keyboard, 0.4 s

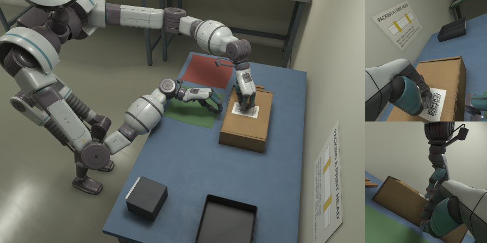R 158 1042 1038, 65 73 -21, 69 -68 -23, 5, tips 21 45 153, 30 71 155, 6 71 154. L 268 986 1001, 2 100 -7, -39 7 92, 0, tips 21 -51 152, 30 -64 154, 6 -63 154. Base. Camera 1939, 0 74 68, 100 0 0

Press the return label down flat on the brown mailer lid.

R> x1 L> d2 thumb 0 -1 0 index 0 1 1
